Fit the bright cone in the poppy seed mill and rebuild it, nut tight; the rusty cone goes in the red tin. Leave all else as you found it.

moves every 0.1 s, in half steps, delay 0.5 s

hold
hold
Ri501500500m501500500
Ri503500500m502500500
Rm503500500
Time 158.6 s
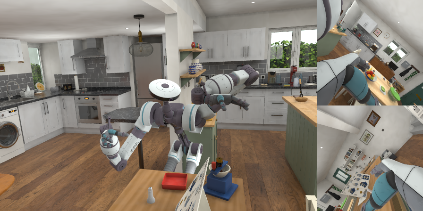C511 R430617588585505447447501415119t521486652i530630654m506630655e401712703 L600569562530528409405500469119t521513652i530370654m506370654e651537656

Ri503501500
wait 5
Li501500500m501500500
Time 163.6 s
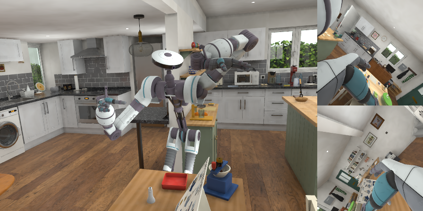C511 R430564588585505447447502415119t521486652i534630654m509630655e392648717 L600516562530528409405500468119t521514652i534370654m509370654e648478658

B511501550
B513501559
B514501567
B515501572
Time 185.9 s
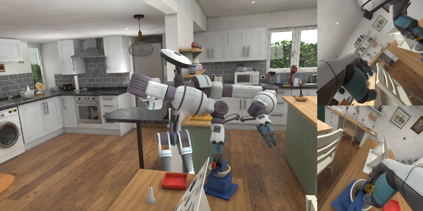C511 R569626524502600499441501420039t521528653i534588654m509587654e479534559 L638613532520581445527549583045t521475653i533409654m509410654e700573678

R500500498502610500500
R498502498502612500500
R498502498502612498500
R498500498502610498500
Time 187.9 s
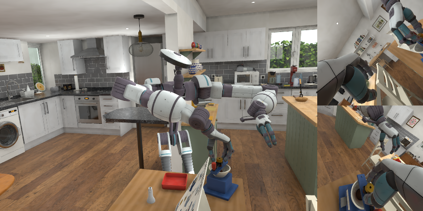C511 R569625525500600499599501516039t521528653i534587654m509587654e447536562 L638613533519581445527549583045t521475653i533409654m509410654e700574678

Rt500506500i500494500m500494500
R500500498500498500500t500509500i500491500m500491500
R500500498t500510500i500490500m500495500
Rt500503500i500495500m500495500
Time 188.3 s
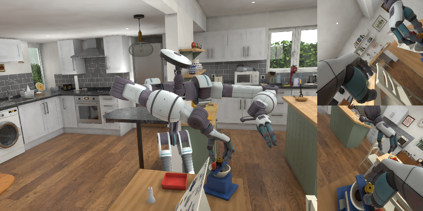C511 R569626524501600499599500516039t521528653i534587654m509587654e447537562 L638613532519582445527549583045t521475653i533409654m509410654e700574678

R500502500500492500500i499499499m500498499
R500502498500460502500t501508497i498496498m500495498
R500502498500426502500t502515496i498493498m500493497
R500502498500406502500t501513496i499493498m500494497
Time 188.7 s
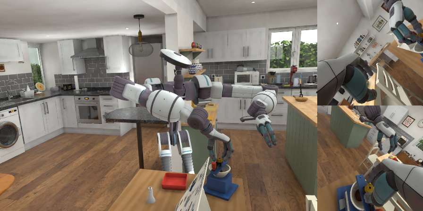C511 R569626524501600499599500517025t521535653i534581655m509580655e447537562 L638613532519582445527549583045t521475653i533409654m509410654e700574678

R500502498502394502500t501513496i499492498m500493497
R500502500501390504500t500514496i499491497m499492497
R500500500499390504500e625514488
R500500500499390504500t501514496m500492497
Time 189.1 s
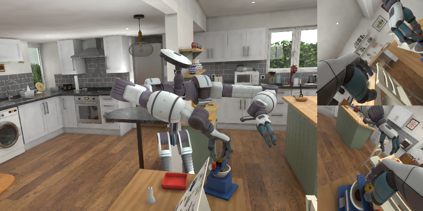C511 R569626524500600498593500537022t522537653i534580654m509579654e451545560 L638613533520581445527549583045t521475653i533409654m509410654e700574678

R500500500497388506500
R500500500497388506500
R500500500497390506500e579478510
R500500500497390506500e571446515
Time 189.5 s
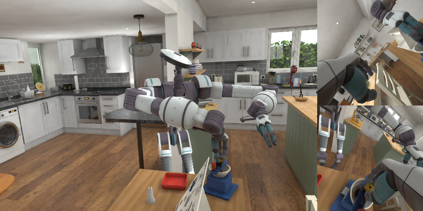C511 R569626524502600499539500592021t521538652i534579654m508579654e473553556 L638613532520582446527549583045t521475653i533409654m509410654e700574678

R498500500495388505500
R498500500496388503500e521444513
R498500498498390504500
R498500498498390504500
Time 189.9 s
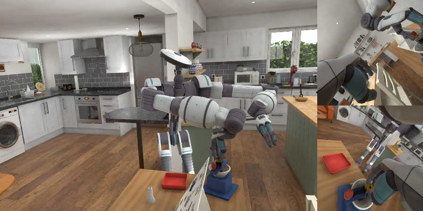C511 R570626524503600500449501586021t521537652i534578654m509578654e492552556 L638613532519582446527549583045t521475653i533409654m509410654e700574678

R498500498498390502500
R498500498498392502500
R498500498498392500500
R496500498498390500500
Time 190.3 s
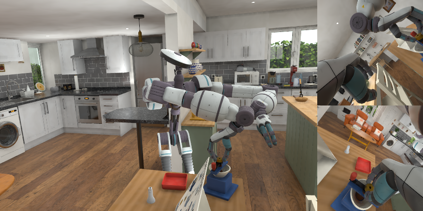C511 R570626525502600500405502530021t521537652i534578654m509578654e497540559 L638613533519581445527549583045t521475653i533409654m509410654e700573678

R496500498500390500500
R497500496500390498500
R499500496500390498500
R496500498500392498500t502517495m500494498
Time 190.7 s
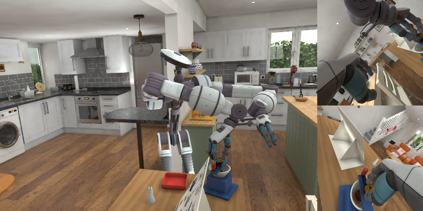C511 R570626525500600500413500450021t521537652i534578654m509578654e487532560 L638613533519581445527549583045t521475653i533409654m509410654e700574678

R498500498501394496500e389512514
R498500498501406496500
R498500498501420496500
R498500498502428496500e450506510
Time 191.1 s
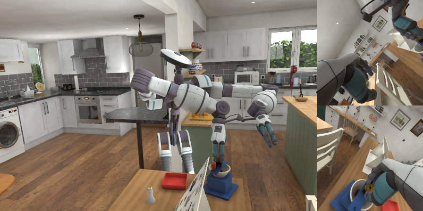C511 R570626525498600500490499401021t521536653i534578654m509577653e466528561 L638613533519581445527549583045t521475653i533409654m509410654e700574678

R499500496502446496500t500516496
R499500496502474496500
hold
hold
